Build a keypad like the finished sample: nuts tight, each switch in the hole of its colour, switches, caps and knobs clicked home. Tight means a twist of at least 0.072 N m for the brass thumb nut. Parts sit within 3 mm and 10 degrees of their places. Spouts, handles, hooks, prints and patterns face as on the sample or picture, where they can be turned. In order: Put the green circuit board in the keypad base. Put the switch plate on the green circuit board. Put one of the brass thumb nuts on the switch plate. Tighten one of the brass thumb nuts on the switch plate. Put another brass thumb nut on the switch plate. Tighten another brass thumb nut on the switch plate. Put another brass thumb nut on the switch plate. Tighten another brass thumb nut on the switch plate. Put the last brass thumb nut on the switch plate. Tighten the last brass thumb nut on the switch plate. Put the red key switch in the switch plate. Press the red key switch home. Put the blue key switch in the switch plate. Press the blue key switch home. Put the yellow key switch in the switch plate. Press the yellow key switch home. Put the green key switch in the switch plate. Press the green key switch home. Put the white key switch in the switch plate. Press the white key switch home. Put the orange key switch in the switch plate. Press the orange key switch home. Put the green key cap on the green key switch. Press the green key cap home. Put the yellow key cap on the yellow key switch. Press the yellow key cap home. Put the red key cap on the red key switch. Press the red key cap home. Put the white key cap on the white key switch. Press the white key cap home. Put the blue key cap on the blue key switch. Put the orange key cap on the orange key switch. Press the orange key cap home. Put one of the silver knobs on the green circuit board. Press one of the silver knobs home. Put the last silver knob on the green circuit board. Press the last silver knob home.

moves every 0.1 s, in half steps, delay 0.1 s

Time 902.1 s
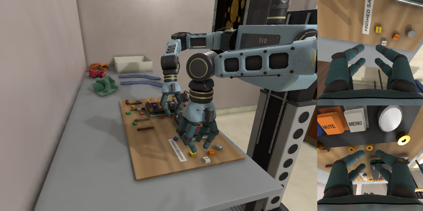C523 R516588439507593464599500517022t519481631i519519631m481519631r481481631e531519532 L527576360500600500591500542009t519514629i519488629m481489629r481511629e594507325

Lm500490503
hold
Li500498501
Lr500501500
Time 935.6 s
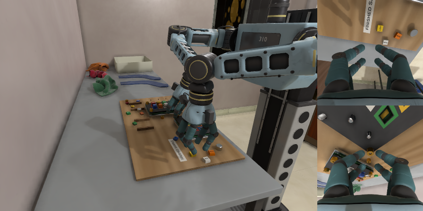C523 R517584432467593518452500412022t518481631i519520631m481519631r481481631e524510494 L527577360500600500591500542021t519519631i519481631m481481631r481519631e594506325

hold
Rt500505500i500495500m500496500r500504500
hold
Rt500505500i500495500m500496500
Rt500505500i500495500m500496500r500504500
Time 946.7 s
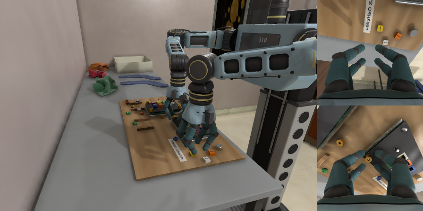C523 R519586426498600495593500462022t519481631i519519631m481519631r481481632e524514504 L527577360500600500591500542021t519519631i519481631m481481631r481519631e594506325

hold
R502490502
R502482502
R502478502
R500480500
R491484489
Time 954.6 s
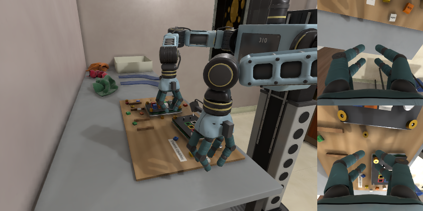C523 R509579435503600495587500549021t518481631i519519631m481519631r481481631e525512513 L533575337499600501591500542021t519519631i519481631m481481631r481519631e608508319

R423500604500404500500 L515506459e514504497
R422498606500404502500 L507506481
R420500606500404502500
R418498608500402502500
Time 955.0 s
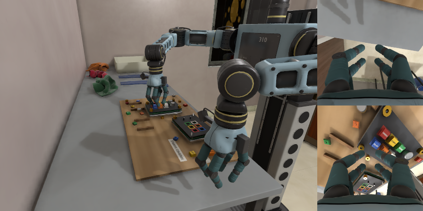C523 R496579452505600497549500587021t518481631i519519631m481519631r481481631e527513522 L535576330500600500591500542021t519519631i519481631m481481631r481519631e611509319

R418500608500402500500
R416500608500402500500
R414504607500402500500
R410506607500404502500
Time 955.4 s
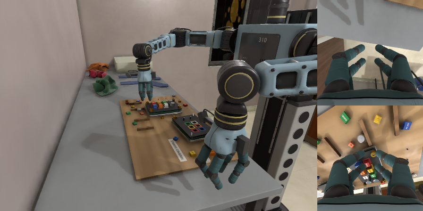C523 R482579470507600500496500600021t518481631i519519631m481519631r481481631e529514527 L535576330500600500591500542021t519519631i519481631m481481631r481519631e611509319

R409512605500404502500
R411516601500406502500
R420524588500412502500
R431530575500424502500
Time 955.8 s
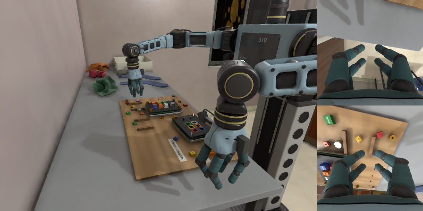C523 R467581487506600503445501583021t518481631i519519631m481519631r481481631e528516525 L535576330500600500591500542021t519519631i519481631m481481631r481519631e611509319

R450536554500440502500
R468536532502456502500
R485530515502472502500
R494520506
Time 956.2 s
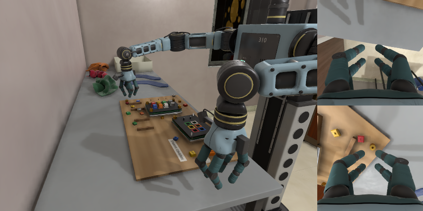C523 R459587496505600504421501561021t518481631i519519631m481519631r481481631e527519521 L535576330500600500591500542021t519519631i519481631m481481631r481519631e611509319

hold
hold
hold
hold
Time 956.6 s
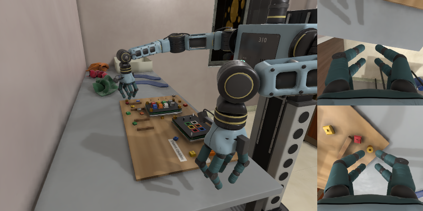C523 R458589496504600505418500557021t518481631i519519631m481519631r481481631e527520520 L535576330500600500591500542021t519519631i519481631m481481631r481519631e611509319

R502506498
R500512496
R500518496
R500516498
R502514500
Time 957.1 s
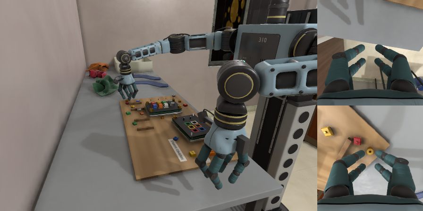C523 R458591496504600505418500558021t518481631i519519631m481519631r481481631e526521518 L535576330500600500591500542021t519519631i519481631m481481631r481519631e611509319

R504510502
R504506502
hold
hold
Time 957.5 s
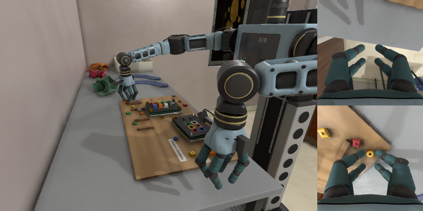C523 R458593496504600505418500558021t518481631i519519631m481519631r481481631e526522518 L535576330500600500591500542021t519519631i519481631m481481631r481519631e611509319

hold
R502500500
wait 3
Rt500504500i500496500m500495500r500505500
R502498502
Rt500504500m500495500r500505500
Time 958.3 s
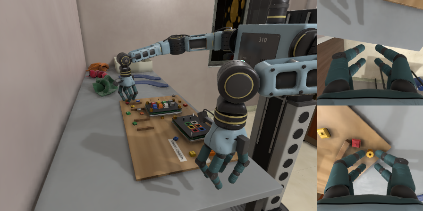C523 R457593496504600505418500558017t518484631i519518631m481516631r481484631e526522518 L535576330500600500591500542021t519519631i519481631m481481631r481519631e611509319

Rt500504500i500495500m500495500r500505500
Rt500504500i500496500m500495500r500505500
Rt500499500i500498500m500495500r500505500
Ri500500499m500495500r500505500
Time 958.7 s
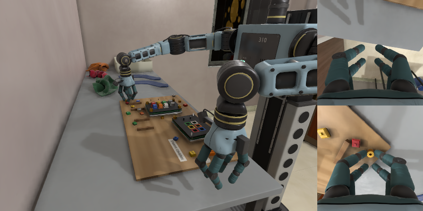C523 R457593496504600505418500558013t518486631i519516631m481511631r481490631e526522518 L535576330500600500591500542021t519519631i519481631m481481631r481519631e611509319

Rt500499500m500495500r500505500
Rm500495500r500505500
Rt500503499i500495499m500497498r500503498
Rt500506498i500490497m500492496r500508496
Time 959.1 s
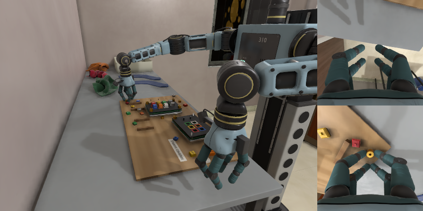C523 R457593496504600505418500558014t518485631i519515630m481507631r481493631e526522518 L535576330500600500591500542021t519519631i519481631m481481631r481519631e611509319

Rt500509496i500486495m500488493r500512493
Rt500506498i500491497m500492496r500508496
hold
Ri500491497r500508496
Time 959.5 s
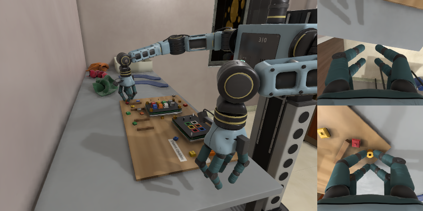C523 R457593496504600505418500558011t518487630i519514630m481506630r481494630e526522518 L535576330500600500591500542021t519519631i519481631m481481631r481519631e611509319

Rt500506498m500492496
Ri500490497r500509496
Rm500491496
Ri500490496
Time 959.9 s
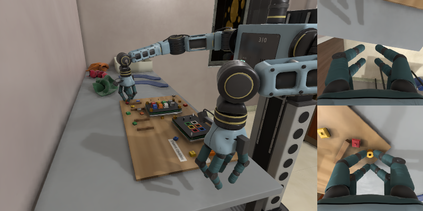C523 R457593496504600505418500558010t518487630i519514631m481506630r481494630e526522518 L535576330500600500591500542021t519519631i519481631m481481631r481519631e611509319

Ri500489496
R504496500t500507498m500490496r500510496
R504480498500494502500r500510495
R508460493500488502500m500490495
R522444474498476500500t500507497i500488495
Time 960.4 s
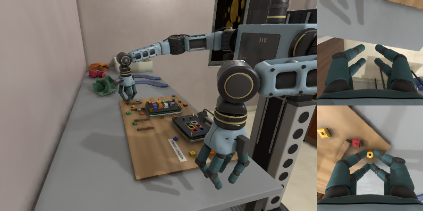C523 R458592496503600505417500556010t518487631i519513631m481506630r481494630e527521520 L535577330500600500591500542021t519519631i519481631m481481631r481519631e611509319

R539436453500464500500m500489495r500511495
R557440426500452500500t500508497
R571452405500444500500
R582468390500440498500e498478500
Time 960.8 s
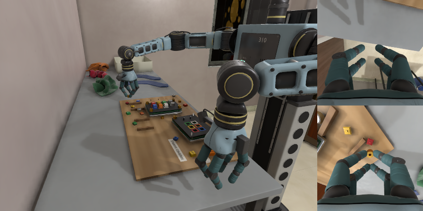C523 R464582487501600506407499538010t518487630i519513631m481506630r481494630e528516524 L535576330500600500591500542021t519519631i519481631m481481631r481519631e611509319

R586478383500440498500e495482482
R588488381500440498500e490488471
R588494381500438498500e489496465
R587498379498438498500e487494453
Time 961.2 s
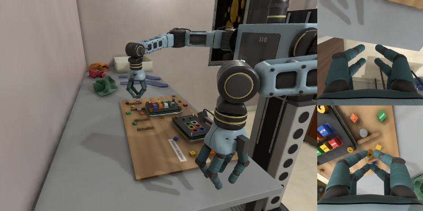C523 R477579468500600507400499504010t518487630i519513631m481506630r481494630e527513521 L535577330500600500591500542021t519519631i519481631m481481631r481519631e611509319

R585498377498438498500e486496443
R587500377498440500500
R587500377500440500500
R587500377500440500500
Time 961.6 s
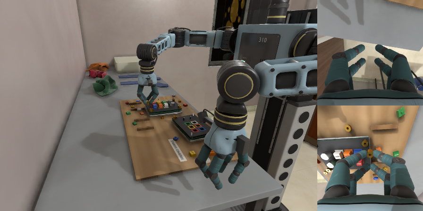C523 R491579447497600506405499469010t518487630i519513631m481506630r481494630e524513511 L535577330500600500591500542021t519519631i519481631m481481631r481519631e611509319

R587498377500438498500
R587500375498438498500
R589500375498438498500
R587502377498440500500
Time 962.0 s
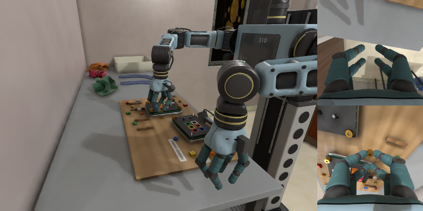C523 R504579426496600505421500438010t518487630i519513631m481506630r481494630e524513495 L535577330500600500591500542021t519519631i519481631m481481631r481519631e611509319

R585502379498442500500
R580504390498448500500
R571506405498454500500
R555510428498464500500t500507497i500487494
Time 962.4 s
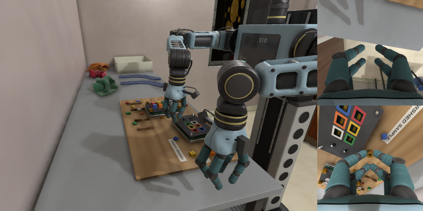C523 R518579406494600504445500416010t518487630i519513631m481506630r481494630e527515478 L535577330500600500591500542021t519519631i519481631m481481631r481519631e611509319

R538512449498472500500
R522512470
R511510487
hold
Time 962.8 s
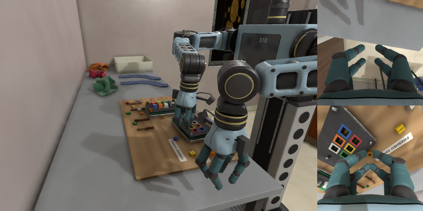C523 R524581397494600503458500409010t518487630i519513630m481506630r481494630e529516472 L535577330500600500591500542021t519519631i519481631m481481631r481519631e611509319

hold
hold
hold
R508500499
R516502497
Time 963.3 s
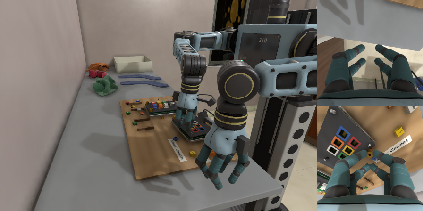C523 R524582397494600502459499409010t518486630i519513630m481506630r481494630e529516472 L535577330500600500591500542021t519519631i519481631m481481631r481519631e611509319

R518504497
R516504497
R510504499
R506504502
